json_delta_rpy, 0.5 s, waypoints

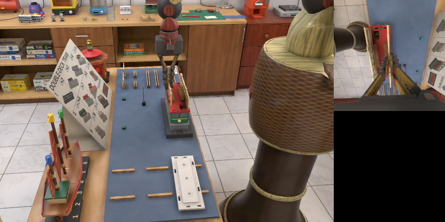R 517 79 176, 0 0 -100, 96 27 0, 3. Base. Camera 362 1057 711, 13 -82 -56, -99 -17 1

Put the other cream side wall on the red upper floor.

{"arm": {"position": {"x": -0.8, "y": 0.4, "z": -17.8}, "grip": 0.00}, "base": {"forward": 0.2, "left": 0.0, "turn_left": 0.0}}
